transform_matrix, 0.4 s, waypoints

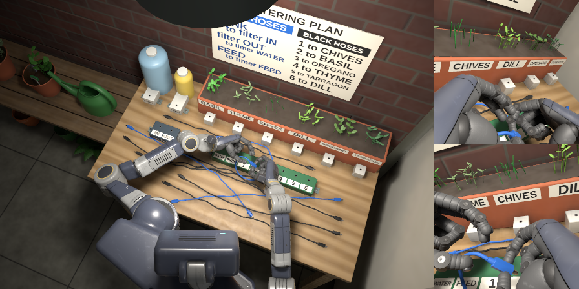R 500 144 951, -4 77 -64, 100 6 1, 2, tips 18 34 106, 20 56 108, 7 45 62, -10 43 56, -22 42 51. L 497 170 1004, 0 -86 -52, -100 -1 3, 28, tips 15 -26 124, 24 -69 125, 6 -69 125, -10 -40 66, -21 -39 60. Base. Camera -24 -114 2372, 33 27 -91, 61 -79 -2
right matrix: -0.045 0.998 -0.041 0.500 0.641 0.060 0.765 0.144 0.767 0.008 -0.642 0.951; gripper: 0.002; thumb: 0.018 0.034 0.106; index: 0.020 0.056 0.108; middle: 0.007 0.045 0.062; ring: -0.010 0.043 0.056; little: -0.022 0.042 0.051
left matrix: 0.031 -0.999 -0.005 0.497 -0.516 -0.012 -0.857 0.170 0.856 0.029 -0.516 1.004; gripper: 0.028; thumb: 0.015 -0.026 0.124; index: 0.024 -0.069 0.125; middle: 0.006 -0.069 0.125; ring: -0.010 -0.040 0.066; little: -0.021 -0.039 0.060
base: 0.000 0.000 0.000

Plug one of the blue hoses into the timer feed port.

right matrix: -0.037 0.999 -0.038 0.500 0.643 0.053 0.764 0.144 0.765 0.003 -0.644 0.950; gripper: 0.000; thumb: 0.019 0.038 0.105; index: 0.021 0.050 0.104; middle: 0.007 0.044 0.063; little: -0.021 0.042 0.051
left matrix: 0.019 -1.000 0.014 0.496 -0.524 -0.022 -0.852 0.166 0.852 0.008 -0.524 0.995; gripper: 0.022; thumb: 0.015 -0.029 0.124; index: 0.024 -0.066 0.125; middle: 0.006 -0.066 0.125
